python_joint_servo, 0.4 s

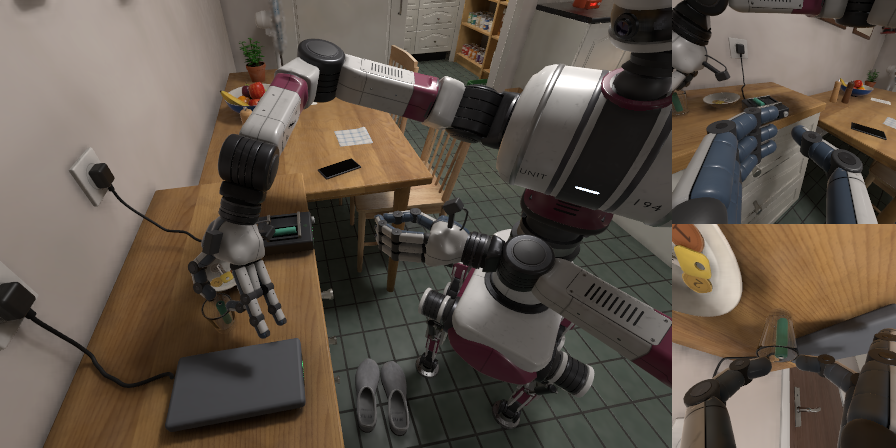R joints 143 61 51 92 -89 -51 -70, 721 -417 66, 57 4 -82, -17 98 -6, 24, tips 0 -22 129, 23 100 132, 0 20 131, -23 99 133. L joints 92 10 88 114 1 20 -16, 430 -276 89, 9 -99 -7, -100 -9 0, 15, tips 0 18 145, 23 -15 146, 0 -15 146, -23 -15 146. Torso joints 121. Camera 840 -78 502, -58 -46 -67, -58 81 -4
right.servo_j([2.490, 1.070, 0.894, 1.612, -1.547, -0.883, -1.230])
right.gripper.move(0.024)
right.move_thumb(0.000, -0.022, 0.129)
right.move_index(0.023, 0.100, 0.132)
right.move_middle(0.000, 0.020, 0.131)
right.move_ring(-0.023, 0.099, 0.133)
left.servo_j([1.601, 0.171, 1.530, 1.987, 0.010, 0.352, -0.288])
left.gripper.move(0.015)
left.move_thumb(0.000, 0.018, 0.145)
left.move_index(0.023, -0.015, 0.146)
left.move_middle(0.000, -0.015, 0.146)
left.move_ring(-0.023, -0.015, 0.146)
torso.move(0.121)

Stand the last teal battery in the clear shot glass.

right.servo_j([2.523, 1.043, 0.947, 1.547, -1.447, -1.054, -1.226])
right.gripper.move(0.018)
right.move_thumb(0.000, -0.020, 0.128)
right.move_index(0.023, 0.102, 0.130)
right.move_middle(0.000, 0.016, 0.129)
right.move_ring(-0.023, 0.102, 0.129)
left.servo_j([1.601, 0.171, 1.531, 1.986, 0.010, 0.351, -0.288])
left.move_index(0.023, -0.016, 0.146)
left.move_middle(0.000, -0.016, 0.146)
